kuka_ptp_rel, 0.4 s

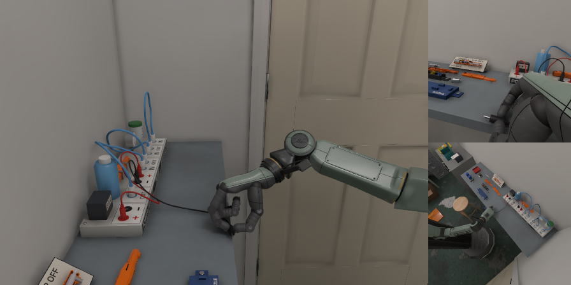R joints -4 -15 116 52 -68 -24, 425 226 3, -9 58 -81, 83 49 26, 0, tips 23 41 128, 25 67 131, 8 54 76, -14 52 68. Torso joints 655. Base. Camera 106 768 467, 51 -77 -37, -84 -55 0

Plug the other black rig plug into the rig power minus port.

PTP_REL {A1 -0.01, A2 0.00, A3 -0.90, A4 0.28, A5 0.55, A6 -0.73}
GRIP(0.0)
SET_middle({middle_x 0.0, middle_y -0.1, middle_z 4.8})
SET_ring({ring_x 0.0, ring_y -1.4, ring_z 3.5})
